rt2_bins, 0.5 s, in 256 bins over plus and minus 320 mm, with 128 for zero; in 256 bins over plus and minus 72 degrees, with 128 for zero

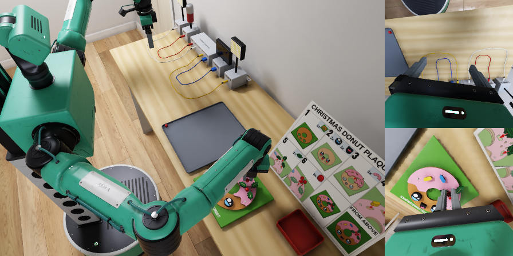R 666 -330 68, -1 1 -100, 96 -28 -1, 12. L 421 353 260, 0 0 -100, 0 100 0, 110. Base. Camera 425 -756 925, 9 63 -77, 98 -21 -6

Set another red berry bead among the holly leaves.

0 129 124 124 127 129 130 255 128 128 128 128 128 128 0 128 128 128
